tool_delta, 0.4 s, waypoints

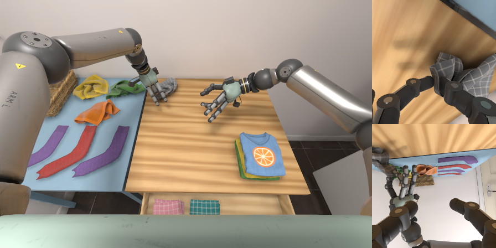R 76 457 455, -90 43 1, -2 -2 -100, 40, tips 0 -30 145, 23 102 129, 0 28 147, -23 103 129. L -160 555 609, 17 97 17, -43 -8 90, 0, tips 0 11 144, 23 -84 142, 0 -7 145, -23 -85 142. Base. Head 0 54. Camera 1444, 0 82 58, 100 0 0

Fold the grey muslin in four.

R500500500500500500499t500500500i500501500m500500500r500499500 L500498496501500501500t500497499i500496498m500503499r500497498 B500500500 E500500
